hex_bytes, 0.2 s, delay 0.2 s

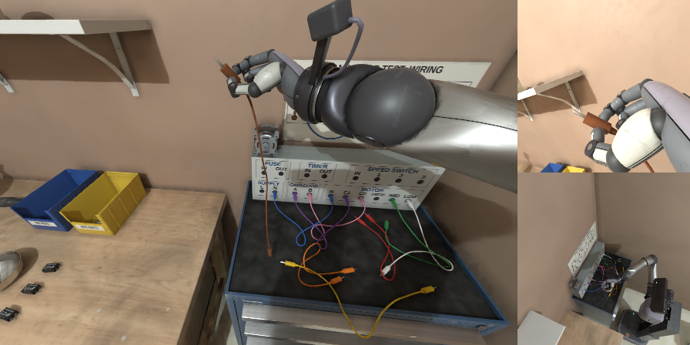R -44 66 300, -97 21 15, 9 -26 96, 3, tips 13 28 90, 15 47 91, 5 38 52, -9 36 47. Base. Head 6 38. Camera 1530, 0 61 79, 100 0 0

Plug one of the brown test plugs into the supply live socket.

67388C71E800800800FFF800800800800800800800800800800800800800800800800800
